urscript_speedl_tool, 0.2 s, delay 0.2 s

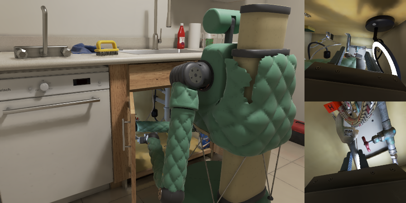R -224 673 1811, -43 -1 90, -24 97 -11, 21. L -60 744 1517, -34 45 82, -94 -9 -34, 60. Base. Camera 906, 0 28 96, 100 -1 0

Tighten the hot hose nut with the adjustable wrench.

speedl(in_tool([-0.002, 0.009, -0.009, 0.00, 0.00, 0.00]), a=5) # right
rq_move(255) # right
speedl(in_tool([0.000, 0.000, 0.000, 0.00, 0.00, 0.00]), a=5) # left
rq_move(115) # left
set_base([0.000, 0.000, 0.00])
